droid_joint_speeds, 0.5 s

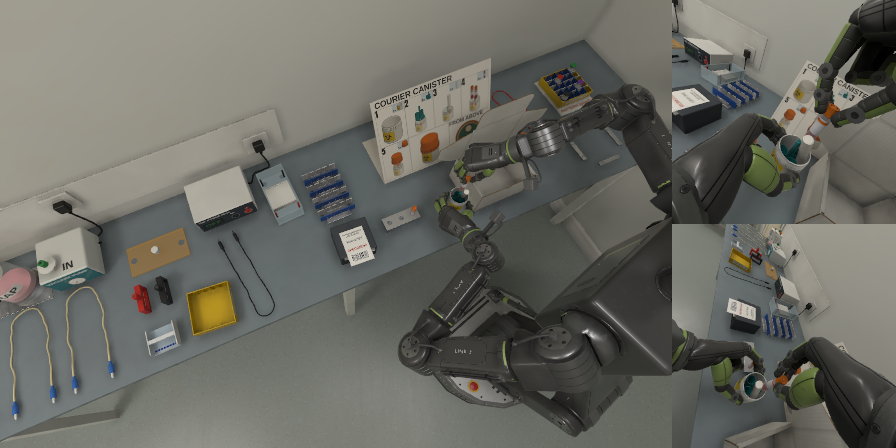R joints 87 31 -76 114 66 -74 41, 455 -1 278, 5 0 -100, 74 67 4, 6, tips 15 35 124, 23 56 125, 6 58 125, -10 43 56, -22 42 50. L joints 35 36 -66 131 -7 -72 132, 447 15 175, 42 -74 -52, -87 -50 2, 48, tips 14 -15 124, 23 -78 125, 6 -78 125, -10 -43 56, -22 -42 51. Torso joints 454. Base. Camera 264 553 1183, 32 -20 -93, -62 -79 -4

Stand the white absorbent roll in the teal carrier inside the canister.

[-0.12, 0.01, -0.06, 0.03, -0.15, 0.07, 0.02, 1.00, 0.000, 0.000, 0.000, 0.000, 0.000, 0.000, 0.000, 0.000, 0.000, 0.000, 0.000, 0.000, 0.000, 0.000, 0.000, 0.00, 0.00, 0.00, 0.00, 0.00, 0.00, 0.00, 0.66, 0.000, 0.000, 0.000, 0.000, 0.000, 0.000, 0.000, 0.000, 0.000, 0.000, 0.000, 0.000, 0.000, 0.000, 0.000, 0.000, 0.000, 0.000, 0.000]
